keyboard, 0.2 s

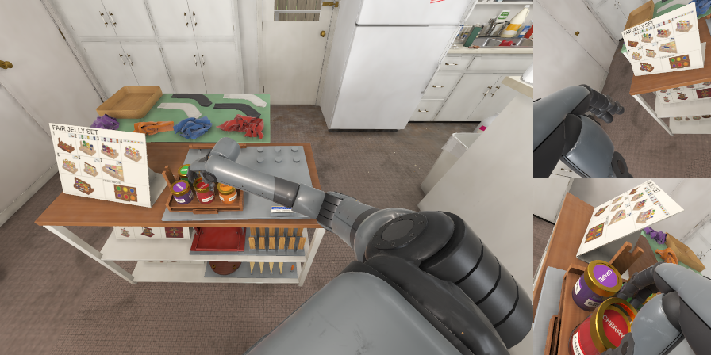R -239 558 508, -10 99 4, -87 -11 48, 62, tips 16 7 124, 27 86 125, 6 87 125, -14 43 56. L -554 247 -20, 0 100 0, 57 0 -82, 96, tips 17 13 122, 29 -106 123, 6 -107 125, -18 -107 121. Base. Head -35 46. Camera 692, 0 72 69, 100 0 0

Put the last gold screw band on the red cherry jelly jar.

R> a3 f2 w1 x15
